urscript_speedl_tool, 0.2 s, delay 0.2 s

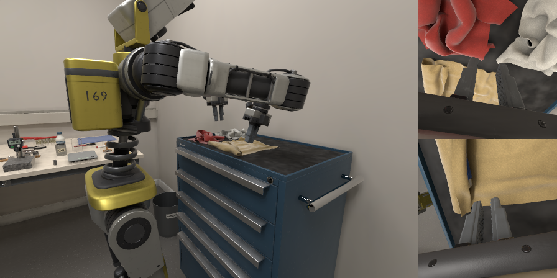R 167 164 793, -29 96 0, 77 23 59, 12. L 56 106 1077, 10 98 -14, 82 0 57, 26. Base. Camera 614, 0 20 98, 100 0 0

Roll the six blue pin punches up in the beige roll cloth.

speedl(in_tool([0.000, 0.000, 0.000, 0.00, 0.00, 0.00]), a=5) # right
rq_move(227) # right
speedl(in_tool([0.000, 0.000, 0.000, 0.00, 0.00, 0.00]), a=5) # left
rq_move(195) # left
set_base([0.000, 0.000, 0.00])
